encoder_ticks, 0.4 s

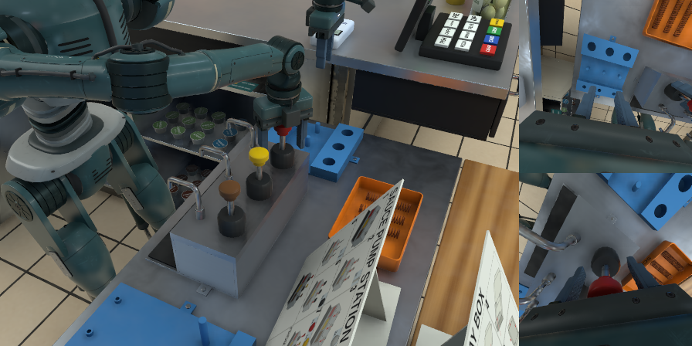R joints 94 -10 -105 65 -80 78 113, 455 120 964, 1 -1 -100, 63 78 0, 75. L joints 113 65 -110 99 100 -90 -145, 452 354 1062, 0 -1 -100, 3 -100 1, 34. Torso joints 440. Base. Camera 790 -630 1567, -36 69 -63, 89 45 -1
3119,1932,856,2786,1137,2936,3330,75,3334,2786,801,3180,3187,1027,396,34,440,0,0,2048

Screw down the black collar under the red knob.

3205,1952,917,2810,1190,3013,3332,75,3334,2786,801,3180,3187,1027,397,34,440,0,0,2048
